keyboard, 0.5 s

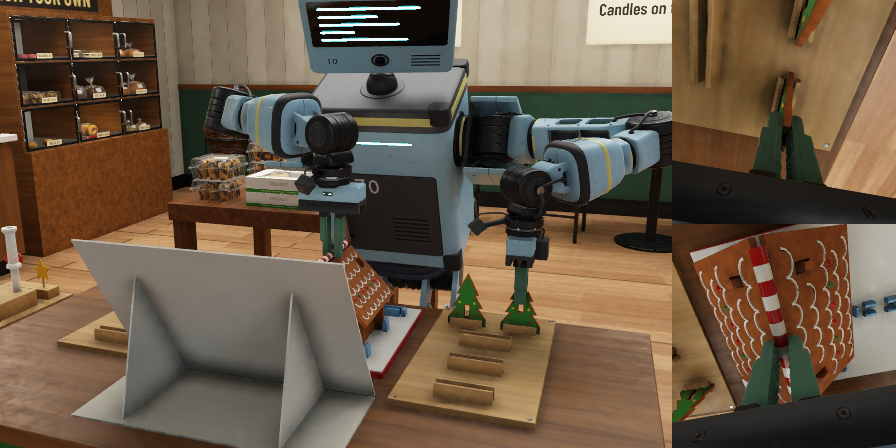R -10 344 1186, -1 100 0, -94 -1 33, 11. L 337 445 1208, 1 100 -1, 36 0 93, 6. Base. Camera 515, 0 24 97, 100 1 0

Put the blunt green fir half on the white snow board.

R> f2 z17 L> a1 r15 x6
